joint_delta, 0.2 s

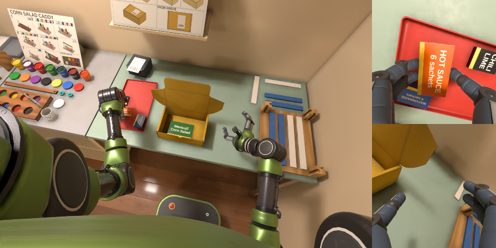R joints 2 -16 117 40 -78 13, 515 -123 167, 87 27 -42, 48 -65 59, 95, tips 0 -56 146, 12 55 147, -12 56 147. L joints 27 7 90 4 -57 164, 521 453 58, -4 10 -99, 97 25 -1, 45, tips 0 32 145, 12 -30 147, -12 -31 146. Torso joints 755. Base. Camera 95 14 891, 45 10 -89, 21 -98 0

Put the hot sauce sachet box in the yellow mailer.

R500500500500500500501t500500500i500500500m500500500 L500501504500493500485t500492498i500507499m500506499 B500500500
